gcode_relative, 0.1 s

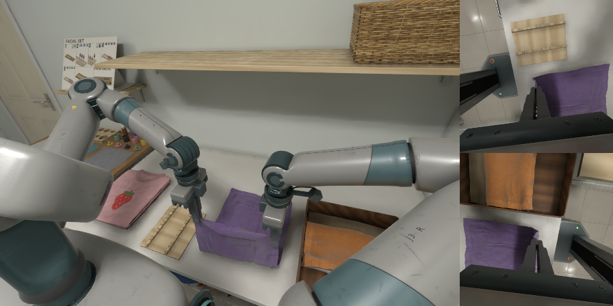R 407 -208 967, 0 0 -100, -100 1 0, 5. L 401 46 974, 1 0 -100, 100 0 1, 3. Base. Camera 10 -264 1533, 76 34 -54, 37 -93 -7

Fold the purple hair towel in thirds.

T1 G91 G1 X5.2 Y0.0 Z-1.9 A0.0 B1.7 C0.0 S2.5
T2 G91 G1 X6.2 Y0.0 Z-1.3 A0.0 B2.0 C0.0 S0.6
